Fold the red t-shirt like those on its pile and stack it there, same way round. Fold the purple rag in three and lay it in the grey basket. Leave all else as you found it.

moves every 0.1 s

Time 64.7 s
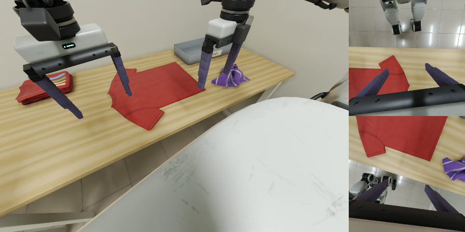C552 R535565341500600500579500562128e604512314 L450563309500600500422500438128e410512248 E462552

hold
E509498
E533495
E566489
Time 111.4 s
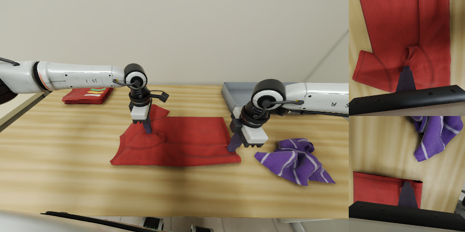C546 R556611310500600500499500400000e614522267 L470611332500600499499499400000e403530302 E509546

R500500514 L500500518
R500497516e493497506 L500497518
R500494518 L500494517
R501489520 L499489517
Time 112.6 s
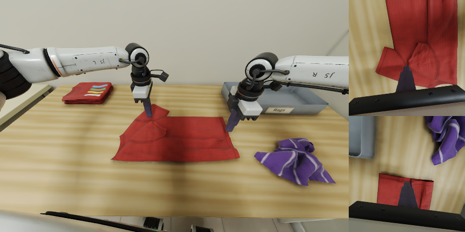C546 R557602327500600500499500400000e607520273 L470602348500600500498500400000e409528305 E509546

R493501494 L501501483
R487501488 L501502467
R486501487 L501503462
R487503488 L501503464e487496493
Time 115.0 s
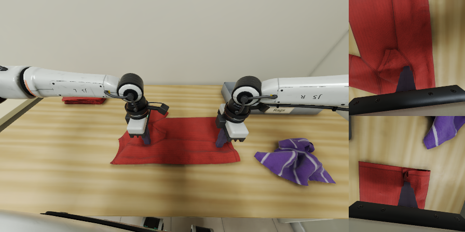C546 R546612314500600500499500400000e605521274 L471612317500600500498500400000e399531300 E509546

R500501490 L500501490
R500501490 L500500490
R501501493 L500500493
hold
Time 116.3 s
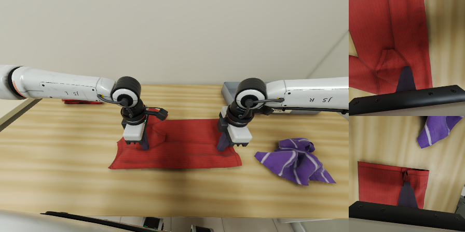C546 R546611309500600500499500400000e607520273 L470611310500600500499500400000e398529299 E509546

R500500494 L497500487
R500500494 L498500487
R501501494 L498500489
R500500493 L498500490
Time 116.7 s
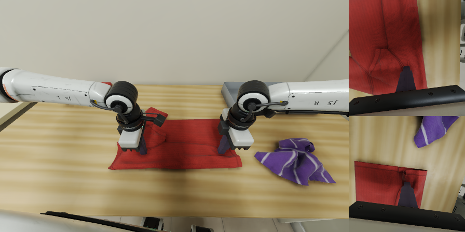C546 R546611306500600500499500400000e608520272 L469611305500600500499500400000e396529298 E509546

R500500493 L499500491
R500500493 L499500491
R500500493 L499500491
R500500493 L500500491
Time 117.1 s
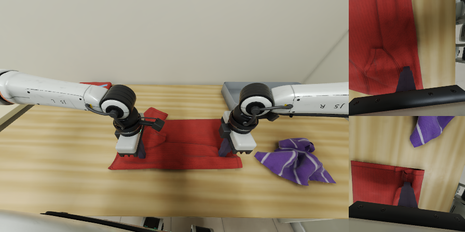C546 R546611303500600500499500400000e609520271 L468611301500600500498500400000e395529297 E509546

R500500492 L500500491
R500500492e503496497 L500501492
R500500492e503496497 L499501492
R500500492e503497497 L499500492
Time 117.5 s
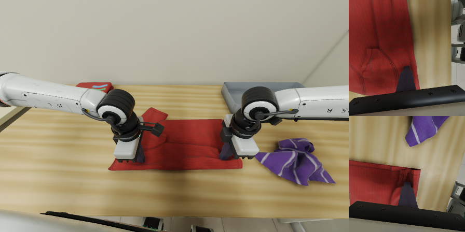C546 R546611300500600500499500400000e610519270 L468611297500600500499500400000e395530297 E509546

R500501491 L500500492
R500500491 L500500493
R500500490 L500500494
R499500490 L500500494
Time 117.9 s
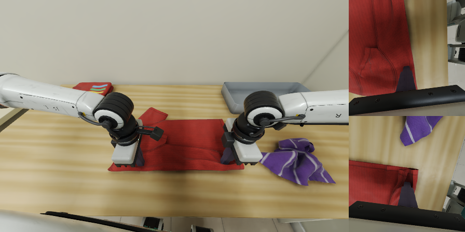C546 R546611296500600500499500400000e611519268 L468611295500600500499500400000e394530297 E509546

L500500496
R500500499
hold
hold
R500497500 L500500497
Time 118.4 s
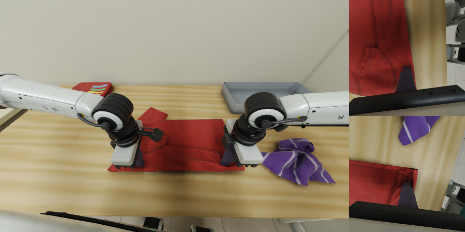C546 R546611295500600500499500400000e611519268 L468611294500600500499500400000e394530297 E509546

R500495501 L500500495
R500493502 L500500494
R500493502 L500500493
R500494502 L500500493
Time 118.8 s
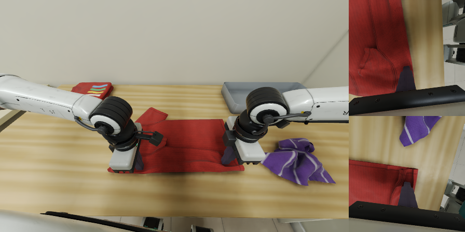C546 R546608295500600500499500400000e611518268 L468611291500600500499500400000e395530297 E509546

R500494501 L500500494
R500494501 L500500494
R500494502 L500500494
R500494502 L500500494
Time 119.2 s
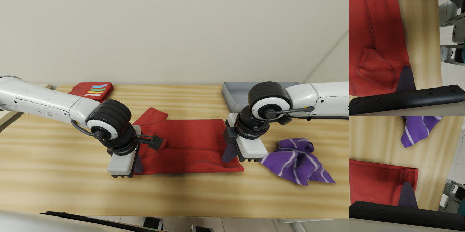C546 R546605296500600500499500400000e611517267 L468611288500600500499500400000e395530297 E509546

R500495501 L500501494
R500495501 L500501494
R500494501 L500500494
R500494501 L500500494
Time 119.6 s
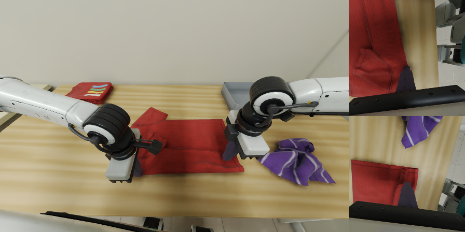C546 R546603297500600500499500400000e611516267 L468611286500600500499500400000e395530297 E509546

R500495502 L500500493
R500495502 L500500493e502496501
R500495501 L500500495
L500500497
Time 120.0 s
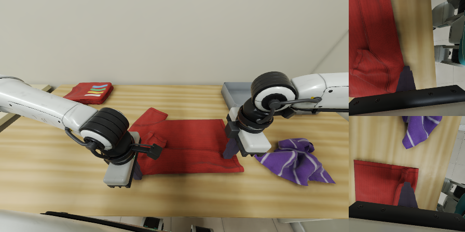C546 R546601297500600500499500400000e611515266 L468612283500600500499500400000e396529298 E509546

hold
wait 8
R499500500 L500499500
R495501499 L500492500
R490502498 L500486500
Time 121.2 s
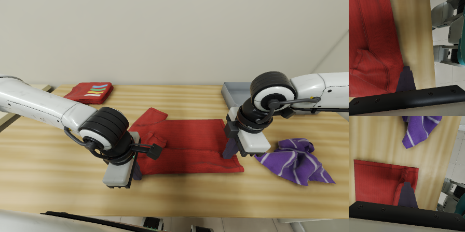C546 R545601297500600500499500400000e611515267 L468610283500600499499499400000e396529298 E509546

R489502497 L500487501
R489502497 L500491502
R489503497 L501495506
R490504496 L503498510
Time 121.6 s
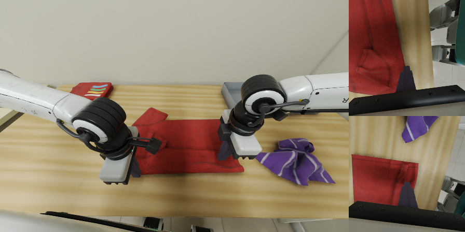C546 R540602296500600500499500400000e607515270 L468606284500600500499500400000e395526297 E509546

R491504495 L504500515
R491505495 L505500519
R493505496 L504500517
R496506497e497498502 L503501512
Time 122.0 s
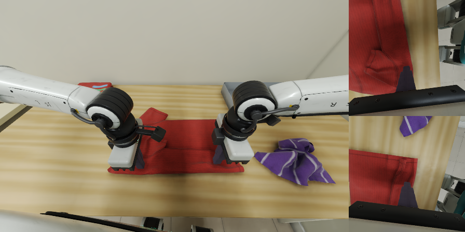C546 R536604294500600500499500400000e605515273 L470606291500600499499499400000e396527298 E509546

R498507497 L502503507
R499509498 L501506502
R500510499 L500509500
R500511499 L500511499
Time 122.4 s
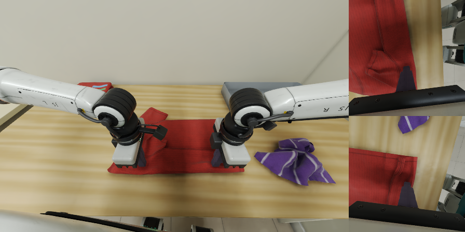C546 R536608293500600500499500400000e604516274 L471608293500600499498499400000e397528298 E509546

R500509499 L500509499
R500506499 L500507499
R500503498 L500504499
R500502497 L500501498
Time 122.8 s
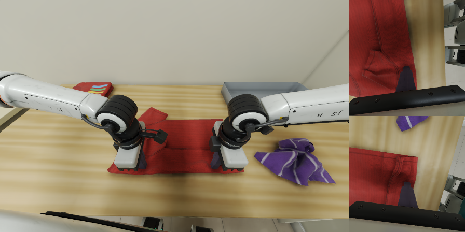C546 R536611292500600500499500400000e604517274 L471611292500600500499500400000e397530299 E509546

R500501496 L500500496
R500500495 L500500494
R500500494 L500500493e500495500
R500500494 L500500492e502496501
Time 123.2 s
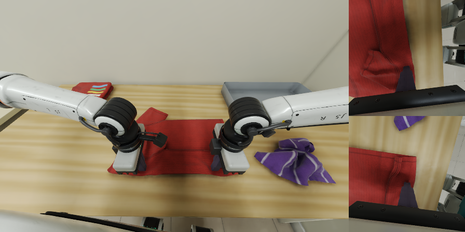C546 R536611290500600500499500400000e604517274 L471611290500600500498500400000e397529299 E509546

R500500494 L500500492
R500500493 L500500491
R500500493 L500501492
R500500495 L500500493
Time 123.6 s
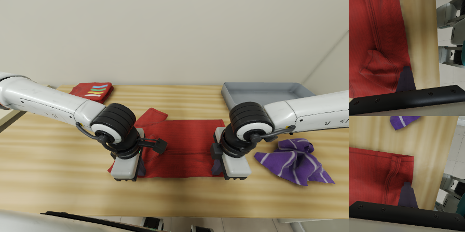C546 R536611287500600500499500400000e604517274 L471612286500600500499500400000e398530299 E509546

R500500495 L500500493
R500500496 L500500494
R500500497 L500500496
L500499497
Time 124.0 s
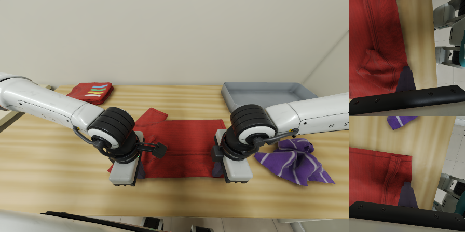C546 R536612286500600500499500400000e605517274 L471612284500600500499500400000e398530300 E509546

R500498499 L500497498
R500495500 L500494500
R500490500 L500491501
R500487500 L500487501
